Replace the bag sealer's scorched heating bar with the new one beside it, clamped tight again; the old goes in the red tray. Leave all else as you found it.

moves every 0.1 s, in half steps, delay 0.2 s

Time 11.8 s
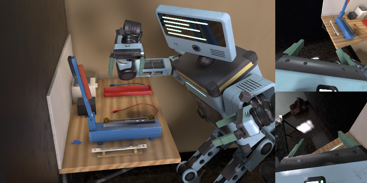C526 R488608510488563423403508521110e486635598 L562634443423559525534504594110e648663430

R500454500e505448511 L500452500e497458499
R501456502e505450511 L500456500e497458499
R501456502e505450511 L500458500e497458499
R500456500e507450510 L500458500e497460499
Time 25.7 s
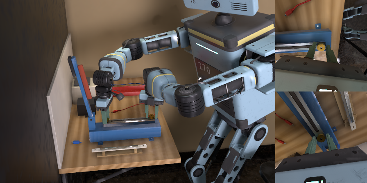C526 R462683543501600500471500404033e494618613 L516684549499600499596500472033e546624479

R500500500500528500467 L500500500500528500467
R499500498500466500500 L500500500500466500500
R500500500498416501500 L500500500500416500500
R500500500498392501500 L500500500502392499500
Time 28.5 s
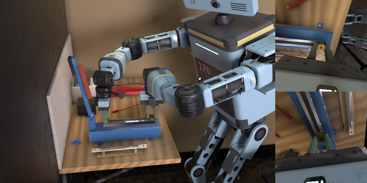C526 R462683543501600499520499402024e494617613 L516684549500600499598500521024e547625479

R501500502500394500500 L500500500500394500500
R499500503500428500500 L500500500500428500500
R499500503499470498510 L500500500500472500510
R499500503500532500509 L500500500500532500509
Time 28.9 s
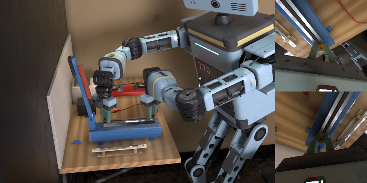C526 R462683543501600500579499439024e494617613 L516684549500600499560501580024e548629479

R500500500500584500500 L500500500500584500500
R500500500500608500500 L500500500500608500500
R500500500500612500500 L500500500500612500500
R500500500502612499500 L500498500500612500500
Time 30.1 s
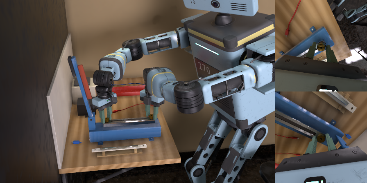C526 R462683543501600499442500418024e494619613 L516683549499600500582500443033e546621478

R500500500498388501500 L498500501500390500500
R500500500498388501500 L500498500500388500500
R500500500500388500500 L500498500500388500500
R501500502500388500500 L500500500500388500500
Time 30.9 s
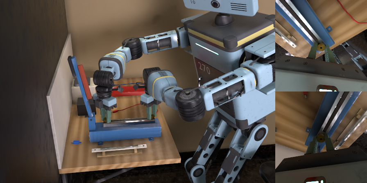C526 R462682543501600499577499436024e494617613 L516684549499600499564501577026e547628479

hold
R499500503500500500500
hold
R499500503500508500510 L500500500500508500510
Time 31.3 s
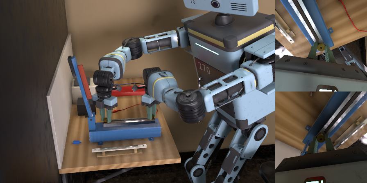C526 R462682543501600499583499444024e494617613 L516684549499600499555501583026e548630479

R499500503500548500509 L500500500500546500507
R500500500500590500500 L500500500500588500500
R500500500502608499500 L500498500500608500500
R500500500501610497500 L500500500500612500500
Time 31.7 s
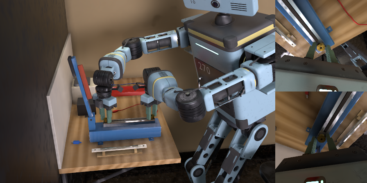C526 R462682543501600499560499420033e494617613 L516684549499600499579501561033e547628479

R500500500500612500500 L500500500500612500500
R500500500500612500500e500496500 L501500502500612500500
R500498500500610500500 L500498500500612500500
R500498500502606499500 L500500500500606500500
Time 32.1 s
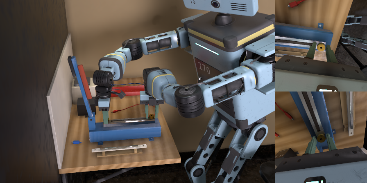C526 R462683543501600499481499402033e494618613 L516683549500600499598500482033e546623479

R502502499502574499500 L500502500500572500500
R499500498500530500467 L500500500500528500467
R500500500498468501500 L500498500500468500500
R500500500498414501500 L500500500500416500500
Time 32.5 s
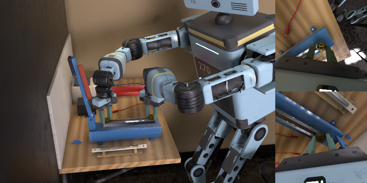C526 R462682543501600500434501425033e494618613 L516684549500600499576500435032e546621479

R498500501500390500500 L500500500500392500500
R500500500498388501500 L500500500500388500500
R500500500498390501500 L500500500500388500500
R498500501498390501500 L500500500500388500500
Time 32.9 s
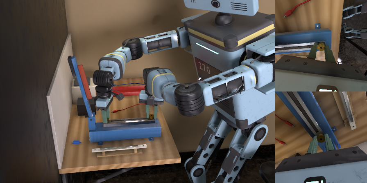C526 R462682543501600499489500401024e494618613 L516683549500600499599500489025e546623479

R498500501498388501500 L500500500500388500500
R498500501498394501500 L500500500500394500500
R498500501498426501500 L500500500500428500500
R499500503500470500510 L500500500500472500510
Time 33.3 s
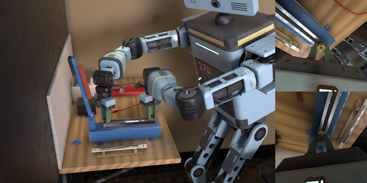C526 R462682543501600499566499425024e494617613 L516683549500600499575501566025e547627479

R499500503500532500509 L500500500500532500508
R498500501500584500500 L500500500500584500500
R500500500500608500500 L500500500500606500500
R502500499500612500500 L500500500500610500500
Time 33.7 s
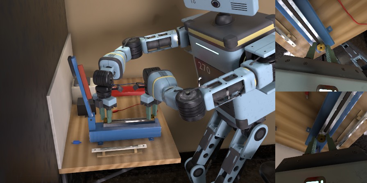C526 R462682543501600499560499420033e494617613 L516683549500600499580501560033e547627479

R502500499500612500500 L500500500500612500500
R500500500502612499500 L501500502500612500500
R500500500502610499500 L500500500500612500500
R500500500500604500500 L500500500500606500500
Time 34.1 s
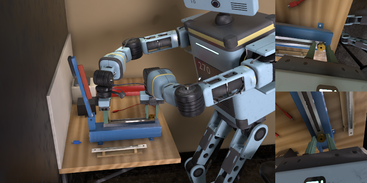C526 R462682543501600500481500402033e494618613 L516683549499600499598501482033e546622479

R500500500500574500500 L500498500500572500500
R500500500500530500467 L501500502500528500467
R499500498500468500500 L500500500500468500500
R500500500498416501500 L500500500500416500500
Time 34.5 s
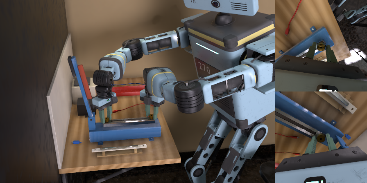C526 R462682543501600500434500425029e494619613 L516683549499600499575500434028e545620479

R500500500498392501500 L500500500502392499500
R500500500500388500500 L500500500502388499500
R500500500500388500500 L500500500500388500500
R500500500498388501500 L500500500500388500500
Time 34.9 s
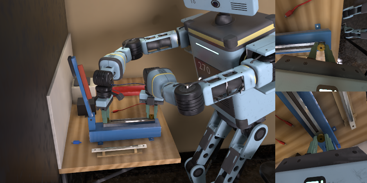C526 R462682543501600499489499401024e494618613 L516683549499600499599501489024e546622479

R501500502498388501500 L500500500500390500500
R501500502498394501500 L500500500502394499500
R499500503500428500500 L500500500502426499500
R499500503500470500510 L500500500500470500510
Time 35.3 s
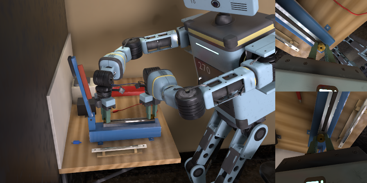C526 R462682543501600499572499431024e494617613 L516683549499600499569501573024e547628479

R499500503500532500509 L502500499500532500509
R500500500501584497500 L500500500500584500500
R500500500501608497500 L500500500499608498500
R500500500500612500500 L500500500499612498500
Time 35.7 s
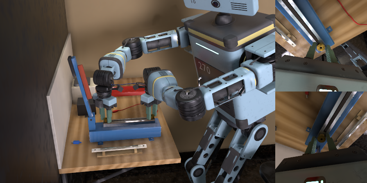C526 R462682543501600499568499427033e494617613 L516683549499600499573501568033e548628479

R500500500501612502500 L500500500500612500500
R500500500502610499500 L500500500500610500500
R500500500502610499500 L500500500500610500500
R500500500500606500500e498498501 L500500500502606499500
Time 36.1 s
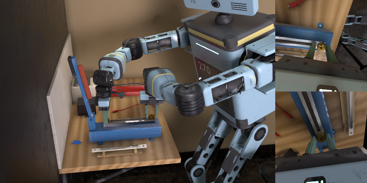C526 R462682543501600499491499400033e494618613 L516683549499600499600501492033e546623479

R502500499500572500500 L500498500500574500500
R500498500500528500467 L500500500500528500467
R500500500500468500500 L501500502500466500500
R500500500498416501500 L500500500500416500500
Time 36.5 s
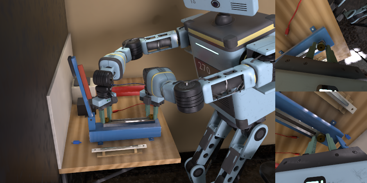C526 R462682543501600499434500425033e494618613 L516683549499600499575500434033e545620479

R500500500498392501500 L500500500500394500500
R500500500500390500500 L500500500500388500500
R500500500500388500500 L500500500500388500500
R500500500498388501500 L500500500502388499500e507528501
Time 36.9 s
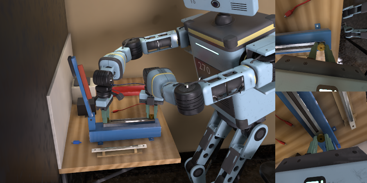C526 R462682543501600500499500400024e494617613 L516683549500600499600500500024e546623479

R501500502498388501500 L500500500502388499500
R501500502498394501500 L500500500500394500500
R499500503500428500500 L500500500500428500500
R499500503500472500510 L500500500500472500510
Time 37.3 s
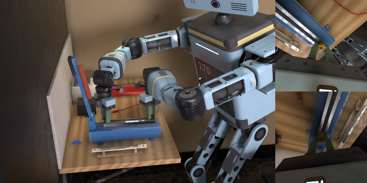C526 R462682543501600499573499431024e494616613 L516683549500600499568501573024e548628479

R499500503500532500509 L500500500500532500509
R500500500499584498500 L500500500500584500500
R500500500501608497500 L500498500500606500500
R500500500502612499500 L500500500500610500500
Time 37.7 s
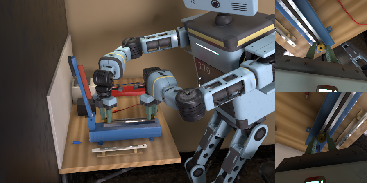C526 R462682543501600499568499427033e494616613 L516683549500600499573501568033e548628479

R500500500502612499500 L500500500500612500500
R500500500500610500500 L501500502500612500500
R500500500500612500500 L501500502500612500500
R500500500502606499500 L500500500500606500500
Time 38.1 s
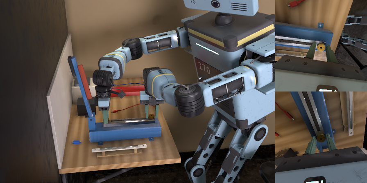C526 R462682543501600499481499402033e494618613 L516683549499600499598500482033e546622479

R500500500502574499500 L499500498500574500500
R501500497500528500467 L500500500500530500467
R500500500498466501500 L500500500500468500500
R500500500498416501500 L500500500500414500500
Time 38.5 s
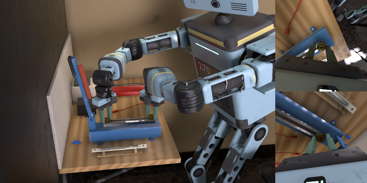C526 R462682543502600499434501425032e494619613 L516683549499600499575500434029e545620479

R498500501498394501500 L500500500502392499500
R498500501498388501500 L500500500502390499500
R498500501499388503500 L500500500500388500500
R498500501499390503500 L500500500500388500500
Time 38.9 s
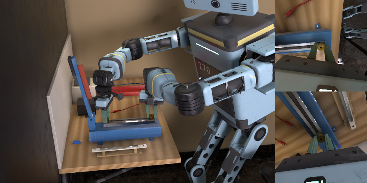C526 R462682543502600499499499400024e494618613 L516683549499600499600501500024e546623479

R498500501498388501500 L500500500500388500500
R498500501498394501500 L500500500500394500500
R498500501498426501500 L500500500502426499500
R498500501498462501500 L500500500502462499500
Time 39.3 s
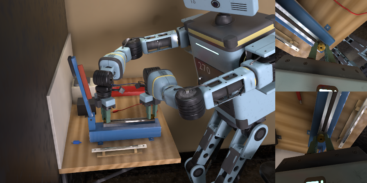C526 R462682543501600500565499424024e494617613 L516683549499600499575501566024e547627479

R498500501500486500500
hold
L500500500500500500500
hold
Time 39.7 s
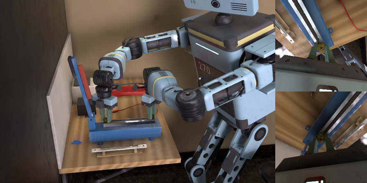C526 R462682543501600500583499445024e494617613 L516683549499600499555501583024e548629479

hold
R498500501500548500510 L500500500500546500510
R498500501500594500509 L500500500500592500509
R498500501500612500500 L500500500500610500500
R501500502502612499500 L500500500500610500500
R503500501502612499500 L500500500500612500500
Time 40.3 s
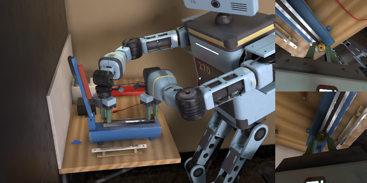C526 R462682543501600499560499420033e494617613 L516683549499600499580501560033e547627479

R502500499500612500500e500498500 L500500500500612500500
R499500498500610500500 L501500502500612500500
R498498501500604500500 L501500502500604500500
R501502502500574500500 L500500500500572500500
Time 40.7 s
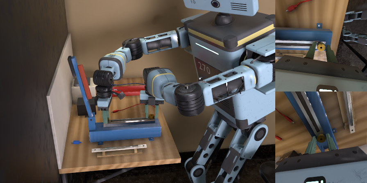C526 R462682543501600499471500404033e494617613 L516683549499600499596500471033e546621479

R500500500500530500467 L500500500500530500467
R499500498500468500500 L500500500500468500500
R500500500500416500500 L500500500500416500500
R500500500500392500500 L500498500500392500500
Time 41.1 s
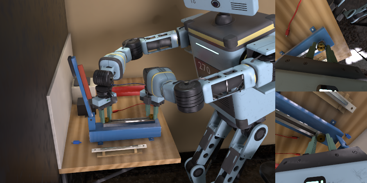C526 R462682543501600499436500423025e494618613 L516683549499600499577500437026e546620479

R500500500498388501500 L500498500500388500500
R500500500498388501500 L500498500500388500500
R501500502498388501500 L500498500502388499500
R501500502498388501500 L500498500502388499500
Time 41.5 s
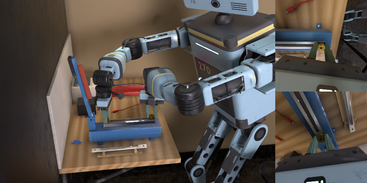C526 R462682543501600499509499400024e494617613 L516683549499600499599501510024e546624479

R501500502500394500500 L500498500500394500500
R501500502500428500500 L500498500500428500500
R499500503500470500510 L500500500500470500510
R499500503500532500509 L500500500500532500509
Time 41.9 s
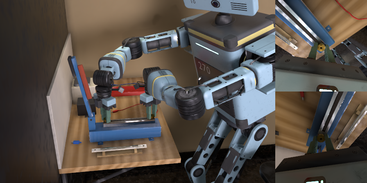C526 R462682543501600499577499436024e494616613 L516683549499600499563501577024e547628479

R501500502500584500500 L502500499500584500500
R500500500502608499500 L502500499500608500500
R500500500502612499500 L500500500500612500500
R502500499500610500500 L500500500500610500500
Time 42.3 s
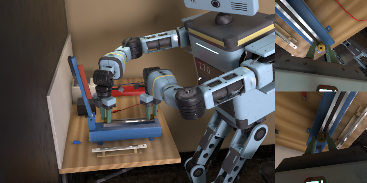C526 R462682543501600499551499414033e494617613 L516683549499600499585501552033e547625479

R500500500500612500500 L500500500500610500500
R500500500500612500500 L501500502500612500500
R500500500500606500500 L500500500500606500500
R500500500500572500500 L500500500500574500500
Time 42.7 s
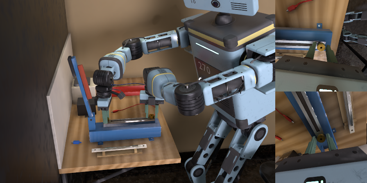C526 R462682543501600499471500404033e494618613 L516683549500600499596500472033e546621479

R500500500500530500467 L500500500500530500467
R500500500500468500500 L500498500500468500500
R500500500500416500500 L500498500500416500500
R500500500500392500500 L500500500500392500500
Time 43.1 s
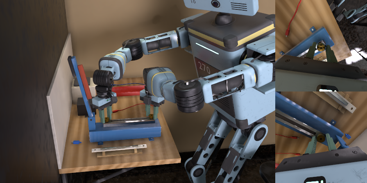C526 R462682543501600499434500425026e494619613 L516683549500600500575500434033e545619479

R500500500498388501500 L500500500500388500500
R500500500498388501500 L500500500500388500500
R500500500500388500500 L500500500502388499500
R501500502500388500500 L500500500502388499500e507528501
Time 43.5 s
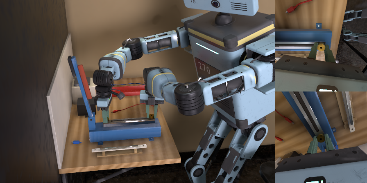C526 R462682543501600499509499400024e494617613 L516683549499600499599501510024e546623479

R501500502498394501500 L500500500500394500500
R501500502500428500500 L500500500500428500500
R499500503500472500510 L500500500502472499510
R499500503500532500509 L500500500500532500509
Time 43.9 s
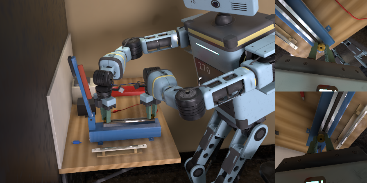C526 R462682543501600499577499436024e494617613 L516683549499600499564501577024e548628479

R501500502502584499500 L500500500500584500500
R500500500502608499500 L501500502500608500500
R499500498500612500500 L500500500500610500500
R502500499500610500500e498498501 L500498500500610500500
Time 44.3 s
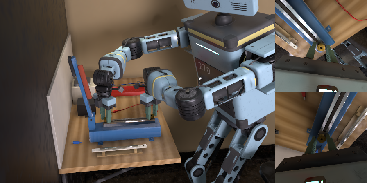C526 R462682543501600500551499414033e494617613 L516683549499600499586501552033e547625479

R500500500500610500500 L500500500500612500500
R500498500500612500500 L500500500500612500500
R500500500500606500500 L500500500500604500500
R500500500502574499500 L500500500500574500500
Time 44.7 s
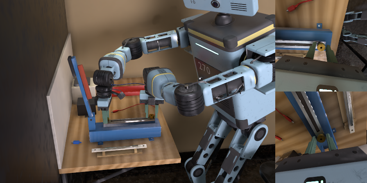C526 R462682543501600499471499404033e494617613 L516683549500600500596500471033e546621479

R500500500500528500467 L500500500500530500467
R500500500500468500500 L500500500500468500500
R500500500498416501500 L500500500500416500500
R500500500498392501500 L500500500500392500500
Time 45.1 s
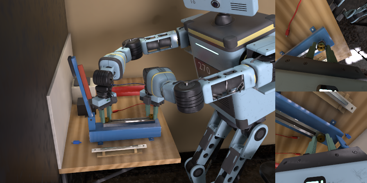C526 R462682543501600499436500423024e494618613 L516683549500600499577500437025e545620478

R500500500500388500500 L500500500500388500500
R500500500500388500500 L500500500500388500500
R500500500500390500500 L500500500500388500500
R498500501500388500500 L500500500500388500500
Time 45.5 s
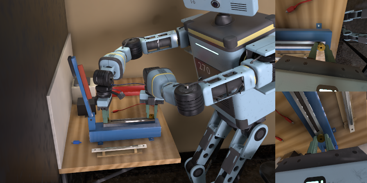C526 R462682543501600499509499400024e494617613 L516683549499600499600501510024e546624479

R498500501497396499500 L500500500502396499500
R499500503497428499500 L500500500502428499500
R499500503500470500510 L500500500500470500510
R499500503500532500509 L500500500500532500509
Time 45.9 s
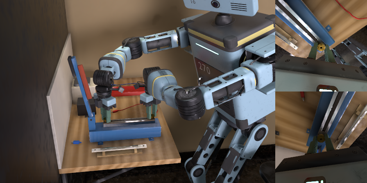C526 R462682543501600499577499436024e494616613 L516683549500600499564501577024e547628479

R500500500500584500500 L500500500500584500500
R500500500500608500500 L500500500500606500500
R499500498500612500500 L500500500500612500500
R500500500500612500500 L501500502500612500500
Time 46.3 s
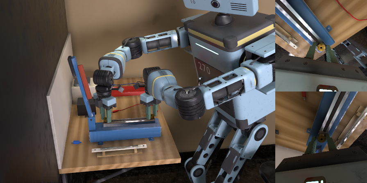C526 R462682543501600499551499414033e494617613 L516683549499600499585501552033e547625479

R502500499501610497500 L500498500500612500500
R500500500501610497500 L500500500500612500500
R500500500500606500500 L500500500500604500500
R500500500501572502500 L500500500500572500500
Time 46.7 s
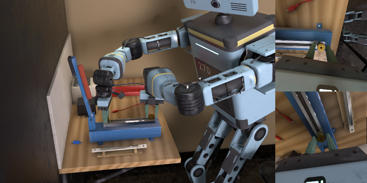C526 R462682543502600499471500404033e494618613 L516683549499600499596500471033e546621478

R500500500500528500467 L500500500500528500467
R500500500500468500500 L500500500500468500500
R500500500500416500500 L500500500500416500500
R500500500498392501500 L500500500499392498500
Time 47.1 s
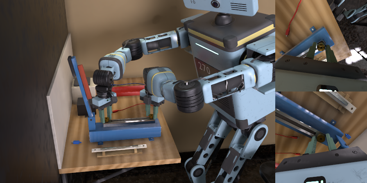C526 R462682543501600499436500423025e494618613 L516683549499600499578500437025e545620478

R500500500498390501500 L500500500502388499500
R500500500498388501500 L500500500500388500500
R500500500500388500500 L500500500500390500500
R501500502500390500500 L500500500500390500500
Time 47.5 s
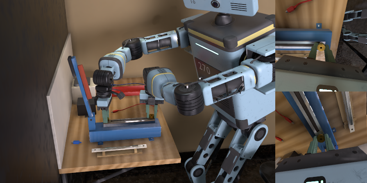C526 R462682543501600499510499400024e494618613 L516683549499600499599501511024e546624479

R501500502498396501500 L500500500500394500500
R499500503498426501500 L500500500500426500500
R499500503500462500500 L500500500500462500500
R499500503500486500500
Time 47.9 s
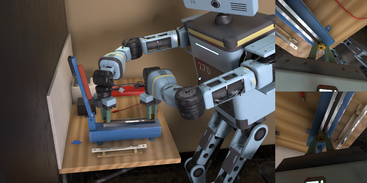C526 R462682543501600499572499431024e494617613 L516683549499600499569501573024e547627479

hold
L500500500500500500500
hold
R499500503500510500510 L500500500500508500510
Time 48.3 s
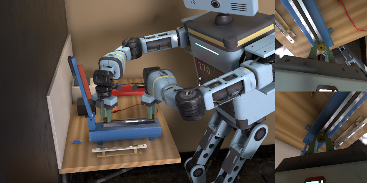C526 R462682543501600499583499445024e494617613 L516683549500600499555501583024e547628479

R499500503500548500509 L500500500500546500509
R499500503500588500500 L500500500500588500500
R500500500502608499500 L500500500500608500500
R500500500502612499500e501498497 L500498500500610500500
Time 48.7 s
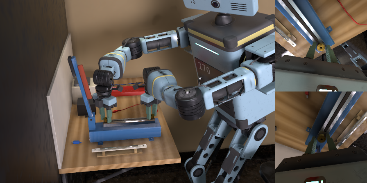C526 R462682543501600499560499420033e494617613 L516683549500600499580501560033e547626479

R501500497500612500500 L501500502500610500500
R500498500500612500500 L500500500500612500500
R500502500499610498500 L500502500500612500500
R500500500500604500500 L500498500500604500500
